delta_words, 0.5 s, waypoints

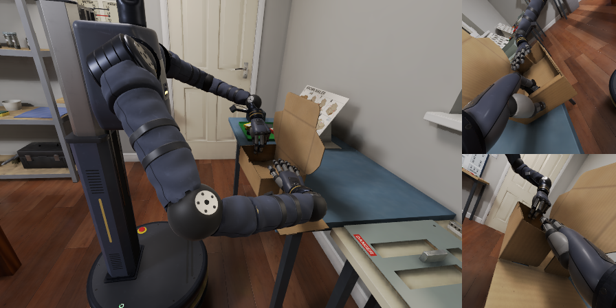R 185 430 618, -12 80 59, 4 -59 80, 28, tips 52 105 74, 27 143 97, 4 154 102, -18 145 97, -40 123 84. L 131 385 840, 4 99 -17, -21 17 96, 5, tips 15 -44 124, 23 -64 125, 6 -64 124, -10 -43 57, -22 -42 51. Base. Camera 1182, 3 44 90, 100 -6 0

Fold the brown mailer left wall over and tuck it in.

R down 10 tipaway 0 close 1t497500501i499500500m501499501r500499500l500498503 L right 1 down 15 away 1 tipaway 0 close 5t500486494i499506498m500504498r500501499l501500501 B500500500
